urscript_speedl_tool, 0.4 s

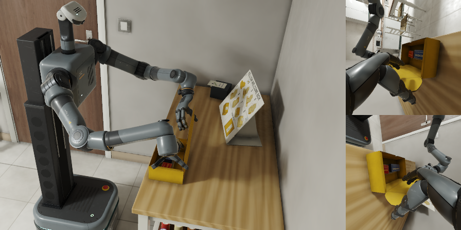R 87 931 1149, 57 79 21, -34 0 94, 92, tips 16 -8 123, 29 101 125, 6 101 125, -17 101 121. L 131 927 1421, 46 79 -40, 65 0 76, 92, tips 17 7 124, 29 -101 125, 6 -101 125, -17 -101 121. Base. Camera 1870, 3 53 85, 100 -6 0

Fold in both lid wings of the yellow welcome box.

speedl(in_tool([-0.002, 0.009, 0.003, 0.03, 0.00, 0.03]), a=5) # right
rq_move(25) # right
set_thumb([0.000, 0.000, 0.000]) # right
set_index([-0.003, -0.017, 0.000]) # right
set_middle([0.000, -0.020, 0.000]) # right
set_ring([0.003, -0.020, 0.000]) # right
speedl(in_tool([-0.003, -0.006, 0.001, -0.03, 0.00, -0.03]), a=5) # left
rq_move(42) # left
set_thumb([0.000, -0.020, 0.000]) # left
set_index([-0.003, 0.020, 0.000]) # left
set_middle([0.000, 0.020, 0.000]) # left
set_ring([0.002, 0.019, 0.000]) # left
set_base([0.000, 0.000, 0.000])
